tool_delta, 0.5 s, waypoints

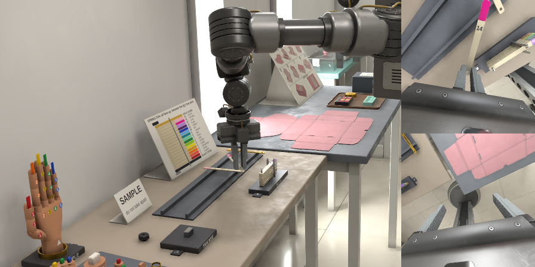R 456 369 2035, 0 100 0, 61 0 79, 110. L 77 574 1667, 0 100 0, 97 0 23, 11. Camera 665, -2 28 96, 100 6 0

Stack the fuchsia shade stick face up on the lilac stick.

R500500500500500500500 L510565498499499572489
